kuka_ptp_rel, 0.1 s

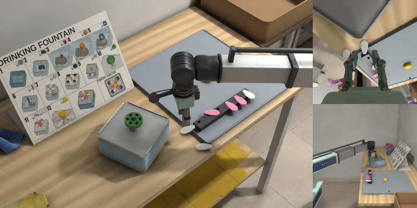R joints 39 92 175 175 -5 -96 -11, 652 -516 86, -11 -2 -99, -48 -87 7, 39. Torso joints 596. Base. Camera 1320 125 1109, -45 -52 -72, -76 65 0

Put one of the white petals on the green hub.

PTP_REL {A1 0.00, A2 -0.38, A3 0.3, A4 0.4, A5 -0.08, A6 0.21, A7 0.12}
GRIP(35.6)
